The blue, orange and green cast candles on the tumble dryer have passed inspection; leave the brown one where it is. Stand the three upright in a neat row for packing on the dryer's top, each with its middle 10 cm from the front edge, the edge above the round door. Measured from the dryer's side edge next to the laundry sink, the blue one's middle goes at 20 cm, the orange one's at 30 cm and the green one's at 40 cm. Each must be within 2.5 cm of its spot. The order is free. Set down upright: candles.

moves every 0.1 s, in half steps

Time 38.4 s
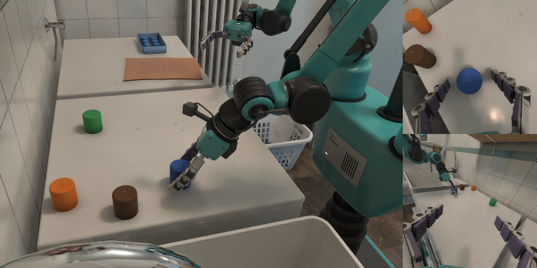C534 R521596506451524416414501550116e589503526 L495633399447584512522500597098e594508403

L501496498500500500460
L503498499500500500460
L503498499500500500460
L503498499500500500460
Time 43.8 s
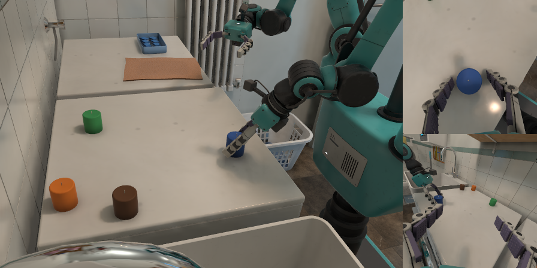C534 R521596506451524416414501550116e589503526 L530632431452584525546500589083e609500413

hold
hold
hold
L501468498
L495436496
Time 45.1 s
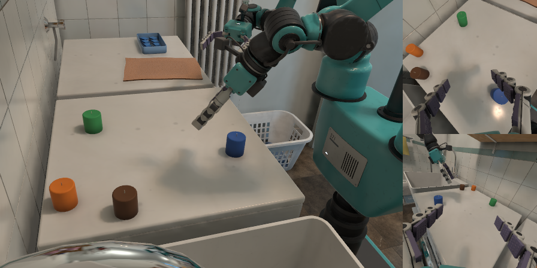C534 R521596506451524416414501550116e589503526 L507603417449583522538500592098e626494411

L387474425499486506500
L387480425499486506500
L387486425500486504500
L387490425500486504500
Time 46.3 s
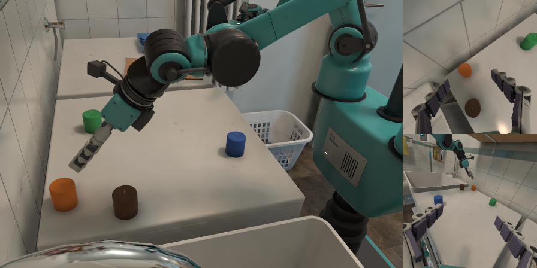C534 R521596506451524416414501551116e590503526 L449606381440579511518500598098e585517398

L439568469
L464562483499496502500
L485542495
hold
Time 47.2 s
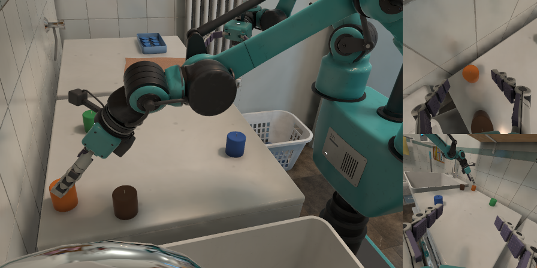C534 R521596507451524416414501550116e589503526 L442617378439579509516500599098e576528395

L471562506502500501500
L466568506
L471562504
L476550504
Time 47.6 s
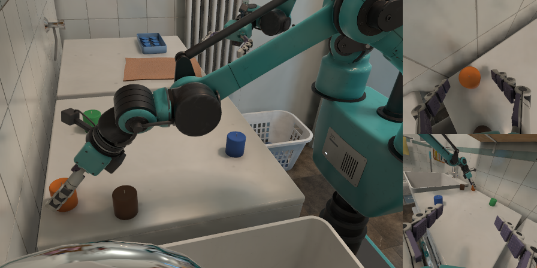C534 R521597506451524416414501550116e590503526 L436629379439579510516500599098e569537394

L486530502
hold
hold
L503496499500500500460
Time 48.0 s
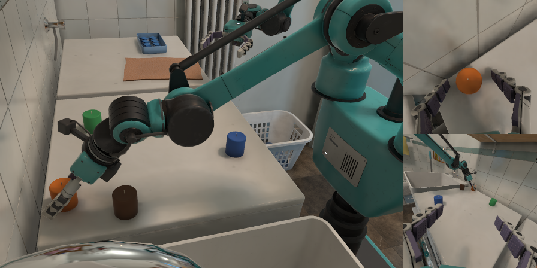C534 R521596506451524416414501550116e590503526 L434633379439579510516500599098e567541394

L503496499500500500460
L503496499500500500460
L501496498500500500460
L503496499500500500460
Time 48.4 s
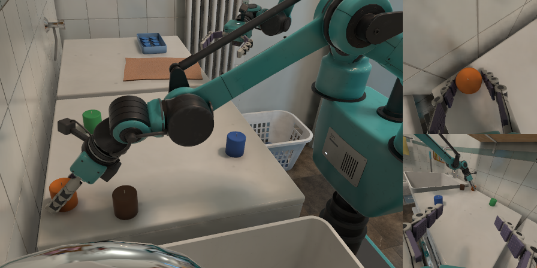C534 R521596506451524416414501550116e590503526 L434633380439579510516500599058e567541394

L503496499500500500460
L503496499500500500460
L503496499500500500460
hold
L503496499499500502460
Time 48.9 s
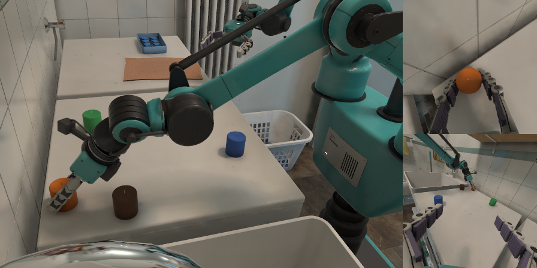C534 R521596506451524416414501550116e590503526 L434633380439579510516500599049e567541394

L501496498499500502490
L501496498500500500490
L501496498500500500490
hold
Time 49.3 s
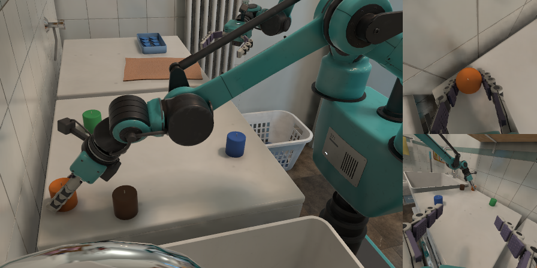C534 R521596506451524416414501550116e590503526 L434633379439579509516500599048e567541394

hold
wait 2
L511472505
L520448514
L544432534502504501500
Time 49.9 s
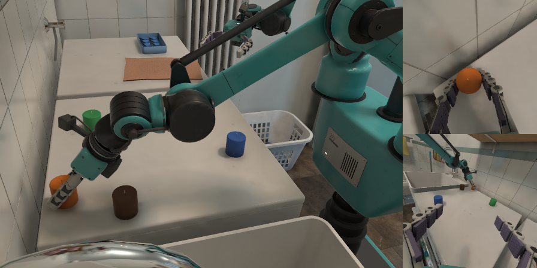C534 R521597506451524416414501550116e590503526 L435630380439579509516500599048e569538395

L567434554502508501500
L588446571500512500500
L599460580500516500500
L604472585500518500500
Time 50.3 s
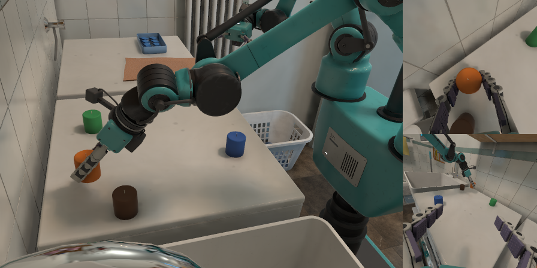C534 R521596507451524416414501550116e589503526 L448620391439578513521501598048e578524400

L605482587501520498500
L605488587501520498500
L607490588501520498500
L607492588501520498500
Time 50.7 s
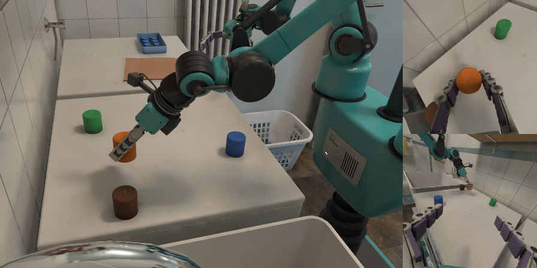C534 R521596506451524416414501550116e589503526 L465618406441578519532501595048e588513405

L607494588501520498500
L607496588501520498500
L607498588503520499500
L607500588502520501500
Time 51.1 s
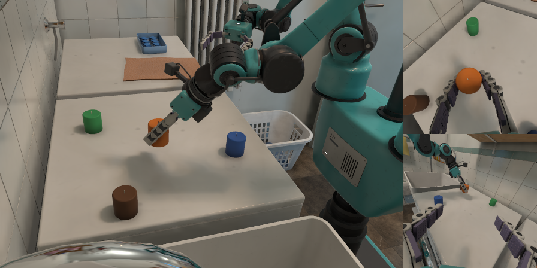C534 R521596506451524416414501550116e589503526 L483618421444579526542500591048e598506409

L607500588500520500500
L607502588500520500500
L607504588501520498500
L607508588501520498500
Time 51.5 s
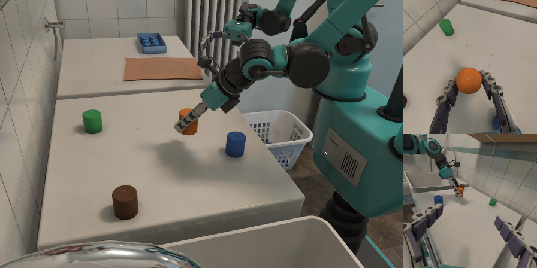C534 R521596507451524416414501550116e589503526 L498618434446578531551501586048e606501413

L605512587501520498500
L600518583501518498500
L593524575501514498500
L572534558
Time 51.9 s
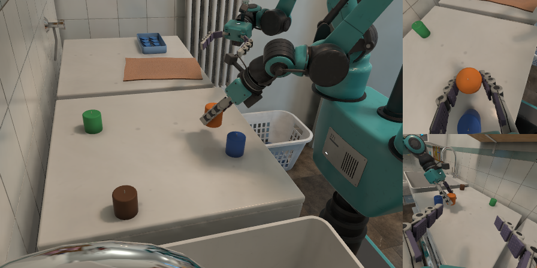C534 R521596507451524416414501550116e589503526 L515621449450578537559500580048e611499417

L550540539
L525530521
hold
L504502500
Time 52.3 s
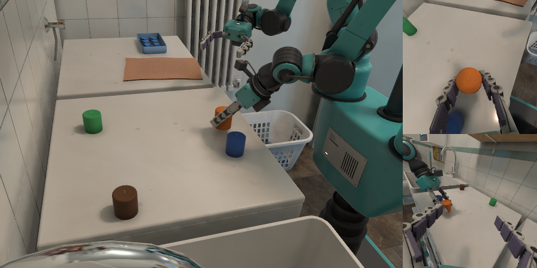C534 R521597507451524416414501550116e589503526 L523627456451578538561500579048e607501420

hold
hold
hold
L500512500
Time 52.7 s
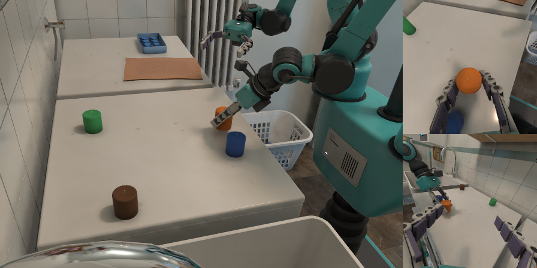C534 R521596506451524416414501550116e589503526 L523628456452579538561500579048e607501420

L500524500499500502500
L500528500
L502522501
L503512499
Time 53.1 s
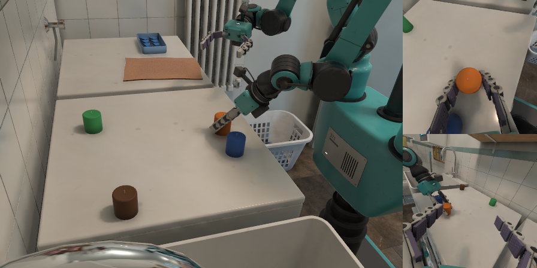C534 R521597507451524416414501550116e589503526 L523633456451578538561500579048e602504421

hold
hold
hold
L503498499500500500534
hold
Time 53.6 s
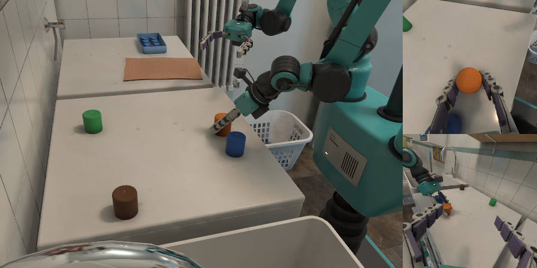C534 R521596507451524416414501550116e589503526 L523633456451579538561500579049e601504421

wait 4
L501496498
hold
hold
hold
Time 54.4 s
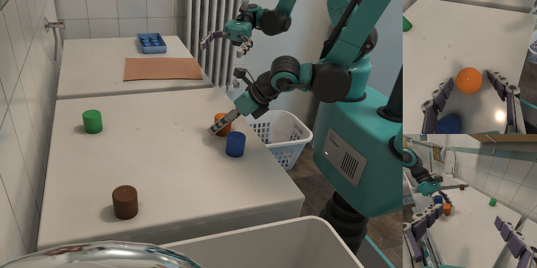C534 R521596506451524416414501550116e589503526 L523633456451579538561500579082e601504421

L500468500
L495436497
L478404496500498500500
L457392493502498501516
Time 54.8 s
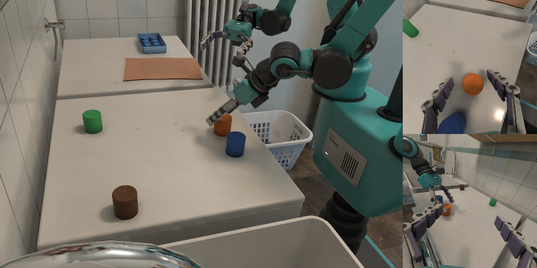C534 R521596506451524416414501550116e589503526 L520623456452579537561500579082e610500419

L427400490502496501500
L404416488501494503500
L385436485501492503500
L374452485501492503500
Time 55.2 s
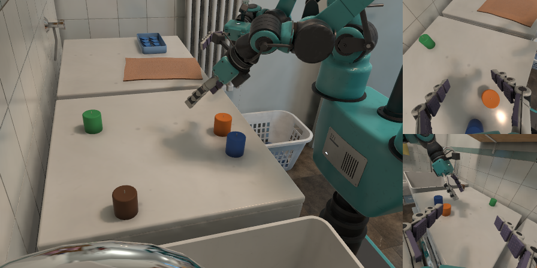C534 R521596506451524416414501550116e589503526 L504610454451579536559500581098e615497417

L368466484501492503500
L366474483501492503500
L365482485501490503500
L366488483501490503500
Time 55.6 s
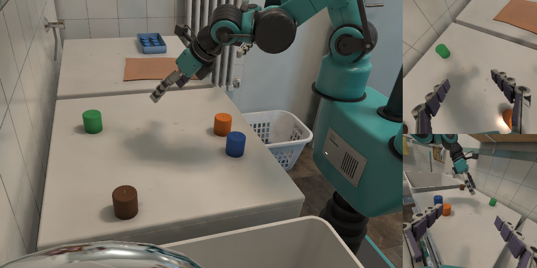C534 R521596506451524416414501551116e589503526 L484606452449579534555500583098e604502418

L367494486499490502500
L367498486499492502500
L367506486499492502500
L369514487501492503500
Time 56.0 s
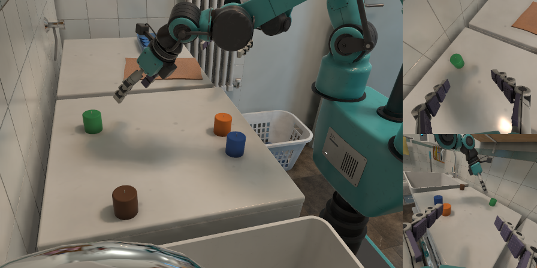C534 R521596507451524416414501551116e590503526 L459606449448579531551500586098e589512418

L376528490501492503500
L390540494
L419550499
L446550501
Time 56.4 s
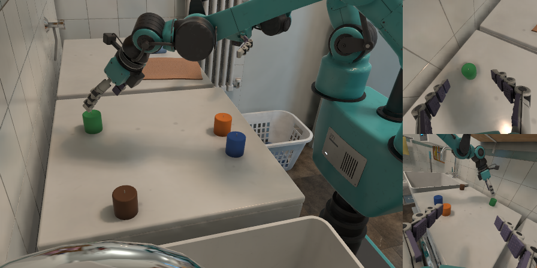C534 R521597506451524416414501551116e590503526 L441613448446579530549500587098e575526419

L474536503
hold
L500504500500498500500
hold
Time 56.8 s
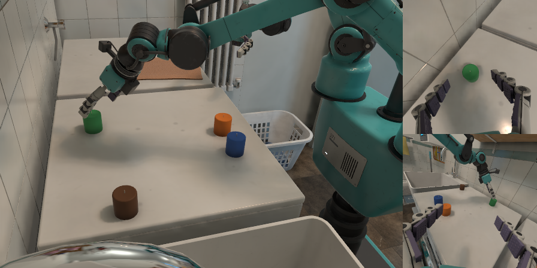C534 R521596506451524416414501550116e590503526 L438617449446579530548500588098e572531419

hold
hold
L493518506
L483538512
L472558518
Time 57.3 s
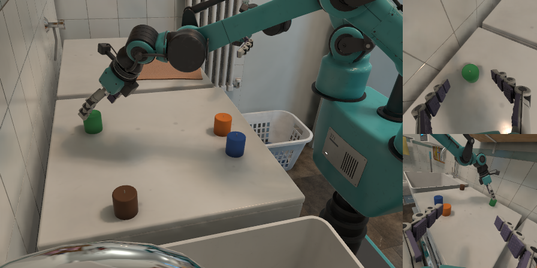C534 R521596506451524416414501550116e590503526 L438619449446579529548500588098e570533420

L469564519
L473560516
L479548512
L488528507
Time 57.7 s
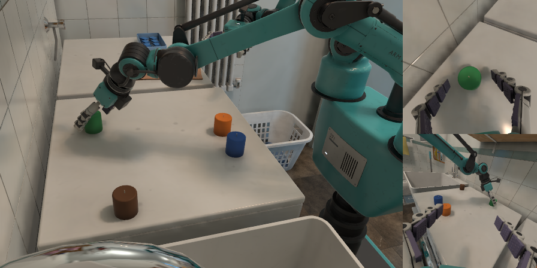C534 R521597506451524416414501550116e590503526 L432631453446579530548500588098e565544422

hold
hold
L503498499499502502460
L503496499500502500460
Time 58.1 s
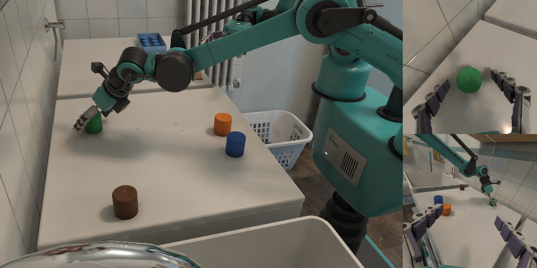C534 R521596506451524416414501550116e590503526 L431633453446579529548500588098e564546422

L503496499500500500460
L501496498500500500460
L503496499500500500460
L503496499500500500460
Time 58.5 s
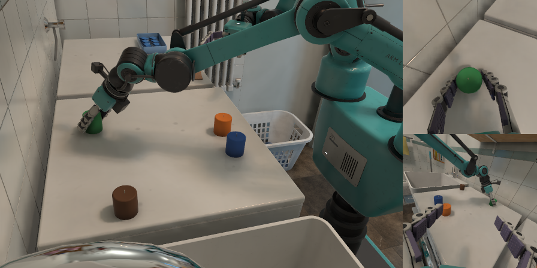C534 R521596506451524416414501550116e590503526 L431633453446579530548500588058e564546422

L503496499502500501460
L503496499502500501490
L503496499500500500490
L503496499500500500490
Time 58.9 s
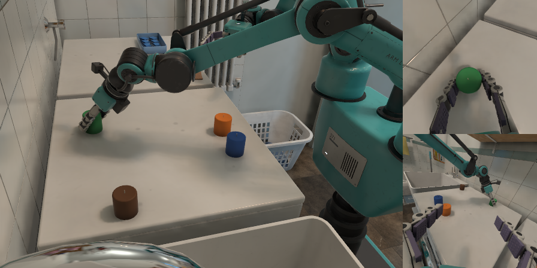C534 R521596506451524416414501550116e590503526 L431633453446579530548500588048e564546422

hold
hold
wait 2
L508470502
L520446505
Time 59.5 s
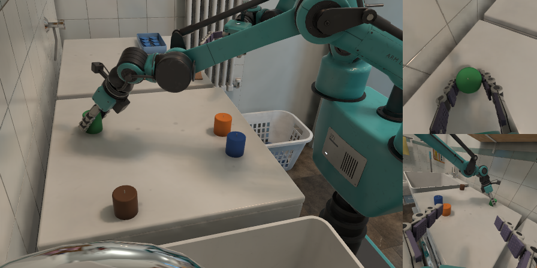C534 R521597506451524416414501550116e590503526 L431632453446579530548500588048e564545422

L547430513500502500500
L575430520500506500500
L602444528500510500500
L617458533500512500500
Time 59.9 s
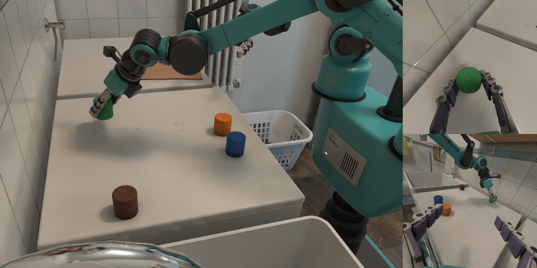C534 R521596506451524416414501550116e590503526 L441621456447579531550500586048e572531422

L624474537500514500500
L628482538500514500500
L628488538500516500500
L631492538501514498500
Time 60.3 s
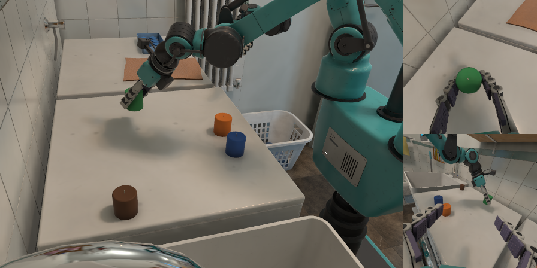C534 R521596506451524416414501550116e589503526 L459618462448578535556501583048e583518424

L631494538499516497500
L630498539499516497500
L630500539499516497500
L630504539501514498500
